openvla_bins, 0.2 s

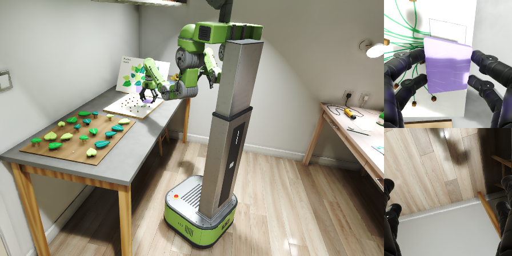R 95 -359 1995, -10 89 45, -90 -28 34, 126, tips 18 -74 147, 18 74 147, -18 74 147, -18 -74 147. L -311 -199 1720, -10 89 45, 95 22 -22, 53, tips 18 34 146, 18 -35 147, -18 -34 147, -18 34 146. Base. Camera 714, 10 -89 -45

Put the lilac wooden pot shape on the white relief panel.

128 128 128 128 128 128 255 128 128 128 128 128 128 128 128 128 128 128 128 130 133 137 127 125 126 76 128 128 128 128 128 128 128 128 128 128 128 128 128 128 128
